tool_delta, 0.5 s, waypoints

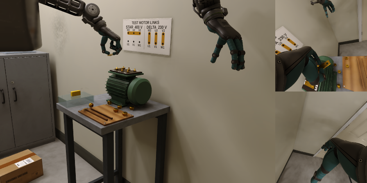R 287 94 733, 2 100 4, 41 3 -91, 96, tips 15 -12 123, 21 106 124, 4 106 125, -13 107 122. L -123 120 1106, 0 100 0, -98 0 18, 6, tips 18 -32 107, 18 -60 108, 6 -45 63, -10 -44 55. Base. Camera 370, 1 26 97, 100 -2 0

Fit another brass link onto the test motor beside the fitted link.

R500500500 L443472508499501540494t501490495i502509495m500500501r500500500 B500500500
